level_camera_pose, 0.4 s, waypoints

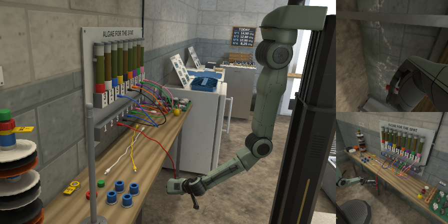R 100 868 1279, 18 52 83, -98 12 13, 0, tips 22 47 129, 25 63 131, 8 53 89, -13 48 80. Camera 1400, 2 31 95, 100 -5 0
R525717570518552583402512513000t500500500i500500500m500500500r500500500

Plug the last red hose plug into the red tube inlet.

R525717570518552583402512513005t500489501i498513499
